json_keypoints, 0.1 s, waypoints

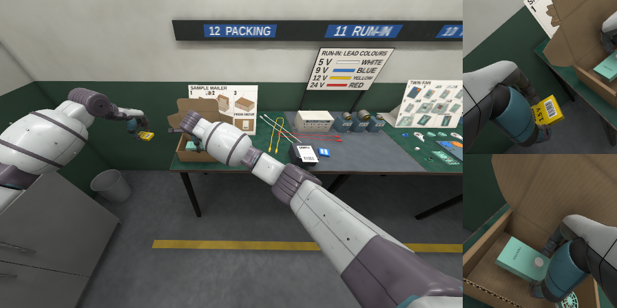R 832 175 61, 0 -1 -100, 100 -1 0, 30, tips 21 25 153, 21 96 155, 9 56 78. L 791 437 169, -1 0 -100, -98 18 1, 26, tips 22 -28 153, 22 -93 154, 9 -56 78. Base. Head 0 46. Camera 195 0 646, 69 0 -72, 0 -100 0
{"right": {"points": [832.2, 175.8, 180.7, 807.0, 175.3, 60.8, 857.1, 174.6, 60.7], "thumb": [20.5, 25.4, 152.9], "index": [21.4, 96.0, 154.6], "middle": [8.8, 55.9, 78.4]}, "left": {"points": [791.8, 436.1, 289.0, 768.4, 440.7, 169.2, 813.3, 432.3, 168.8], "thumb": [21.5, -28.4, 152.9], "index": [21.6, -93.1, 154.2], "middle": [8.6, -56.0, 78.4]}, "base": [0.0, 0.0, 0.000], "head": [0.002, 0.802]}

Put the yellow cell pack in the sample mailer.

{"right": {"points": [831.0, 174.9, 146.4, 813.9, 174.7, 26.4, 848.8, 174.5, 26.5], "thumb": [21.4, 41.3, 149.9], "index": [23.4, 79.4, 152.4], "middle": [8.8, 56.0, 78.3]}, "left": {"points": [791.3, 435.8, 289.1, 775.9, 438.9, 169.2, 804.9, 433.5, 169.0], "thumb": [22.6, -42.6, 149.7], "index": [23.6, -76.5, 151.3], "middle": [8.7, -56.0, 78.4]}, "base": [0.5, 0.0, 0.000], "head": [0.015, 0.804]}
